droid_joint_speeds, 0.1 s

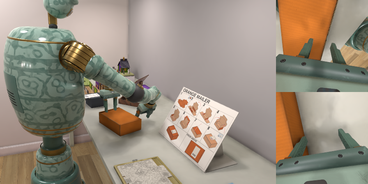R joints 56 12 -64 49 98 -73 -45, 548 -54 838, 2 47 -88, 100 -3 1, 90. L joints 62 17 -84 105 95 -108 28, 355 6 920, -1 -8 -100, -100 2 1, 50. Torso joints 406. Base. Camera -408 -1145 1456, 61 73 -30, 77 -64 3

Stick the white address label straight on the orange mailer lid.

[0.00, 0.01, -0.01, 0.05, -0.02, 0.00, 0.04, 0.19, -0.01, 0.01, 0.00, 0.01, -0.01, 0.01, -0.01, 0.54, 0.000, 0.000, 0.000, 0.00]
